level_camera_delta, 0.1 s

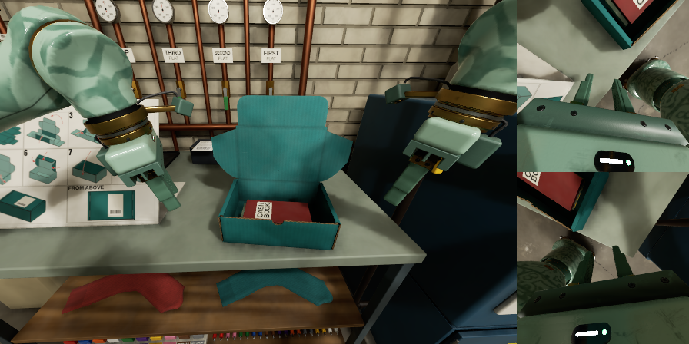R 233 164 237, -16 98 12, 77 5 64, 35. L -159 185 256, 17 97 16, 45 6 -89, 35. Base. Head 5 28. Camera 1156, 0 47 88, 100 0 0

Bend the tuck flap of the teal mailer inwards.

R500496514502487503500 L508488516501508490500 B500500500
